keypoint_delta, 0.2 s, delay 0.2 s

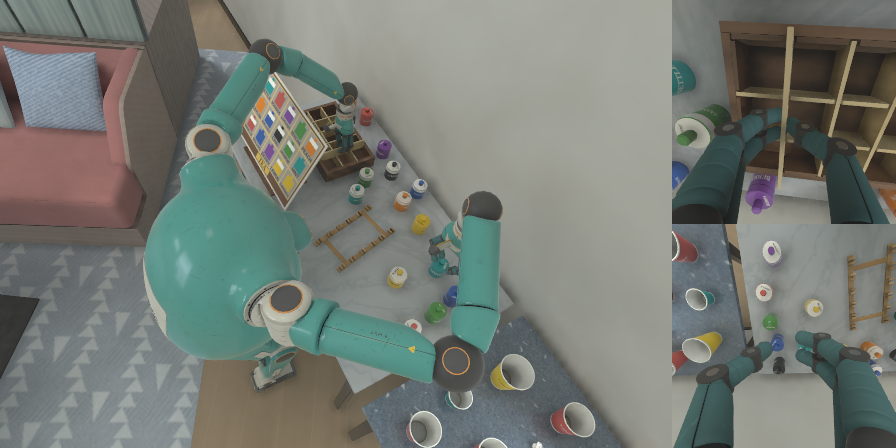R 347 861 433, 0 100 -1, -48 1 88, 25, tips 0 -21 145, 12 20 147, -12 20 147. L 123 1110 1019, 3 100 -8, -47 8 88, 0, tips 0 8 145, 12 -7 146, -12 -8 146. Base. Camera 1970, 8 85 52, 100 -9 0

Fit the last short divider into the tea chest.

R500500500t500499499i500500500m500500500 L503527502495501496495501496t500480489i500519490m500516492
